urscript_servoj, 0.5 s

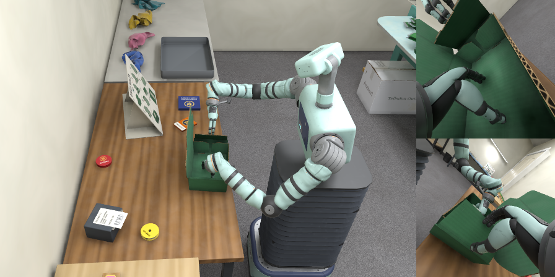R joints 42 47 -19 101 122 -90 -18, 484 -153 136, 3 25 -97, 12 96 26, 49, tips 13 8 105, 18 69 105, 4 71 105. L joints 40 15 -23 92 76 -95 -2, 497 24 13, 2 -1 -100, -33 94 -2, 81, tips 13 8 103, 18 -90 104, 3 -90 105. Torso joints 226. Base. Camera 562 1271 1292, -3 -76 -65, -100 0 4
servoj([0.7336, 0.8250, -0.3262, 1.7612, 2.1278, -1.5692, -0.3142]) # right
rq_move(99) # right
set_thumb([0.013, 0.008, 0.105]) # right
set_index([0.018, 0.069, 0.105]) # right
set_middle([0.004, 0.071, 0.105]) # right
servoj([0.6977, 0.2536, -0.4053, 1.6060, 1.3274, -1.6666, -0.0378]) # left
rq_move(0) # left
set_thumb([0.013, 0.008, 0.103]) # left
set_index([0.018, -0.090, 0.104]) # left
set_middle([0.003, -0.090, 0.105]) # left
set_torso([0.226])
set_base([0.000, 0.000, 0.0000])

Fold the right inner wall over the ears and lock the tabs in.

servoj([0.7241, 0.7178, -0.3904, 1.7306, 1.9912, -1.5026, -0.3441]) # right
rq_move(71) # right
set_thumb([0.013, 0.004, 0.105]) # right
set_index([0.018, 0.076, 0.105]) # right
set_middle([0.003, 0.074, 0.105]) # right
servoj([0.7005, 0.2509, -0.4107, 1.5907, 1.3217, -1.6698, -0.0353]) # left
set_thumb([0.014, 0.005, 0.104]) # left
set_middle([0.003, -0.089, 0.106]) # left
set_base([0.000, 0.000, 0.0001])
